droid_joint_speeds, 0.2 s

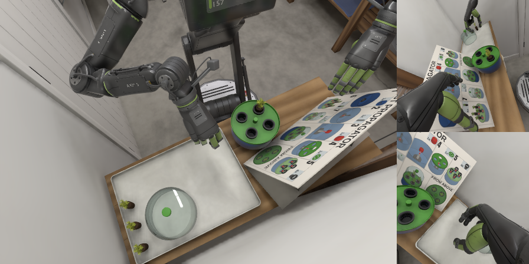R joints 39 53 -42 133 47 -84 44, 410 -175 178, -2 2 -100, 95 30 -1, 39, tips 15 20 125, 24 74 125, 6 74 125, -10 40 66, -21 39 60. L joints 28 79 -24 130 90 -63 -9, 363 248 218, 1 1 -100, -60 80 0, 96, tips 15 12 123, 21 -106 124, 4 -106 125, -13 -107 122, -28 -104 102. Torso joints 464. Base. Camera 654 -213 811, -38 2 -93, 27 96 -9

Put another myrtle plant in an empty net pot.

[-0.27, 0.47, 0.28, -0.30, 0.11, 0.39, -0.01, 0.60, 0.000, 0.000, 0.000, 0.000, 0.000, 0.000, 0.000, 0.000, 0.000, 0.000, 0.000, 0.000, 0.000, 0.000, 0.000, 0.00, 0.00, 0.00, 0.00, 0.00, 0.00, 0.00, 0.00, 0.000, 0.000, 0.000, 0.000, 0.000, 0.000, 0.000, 0.000, 0.000, 0.000, 0.000, 0.000, 0.000, 0.000, 0.000, 0.000, 0.000, 0.000, 0.00]
